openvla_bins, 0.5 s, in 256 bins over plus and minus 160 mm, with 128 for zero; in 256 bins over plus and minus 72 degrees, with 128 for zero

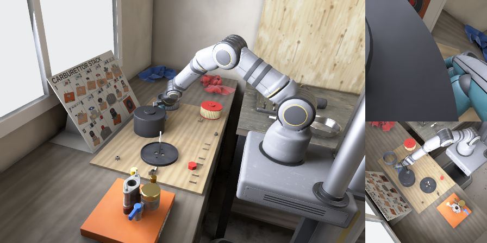R -105 -17 1226, -9 87 49, -42 -48 77, 31, tips 13 9 91, 13 70 91, 6 37 63. Base. Camera 1430, 9 -87 -49

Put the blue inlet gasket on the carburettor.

128 127 127 128 128 128 75 128 132 128 128 124 128 128 128 128 128 128 128
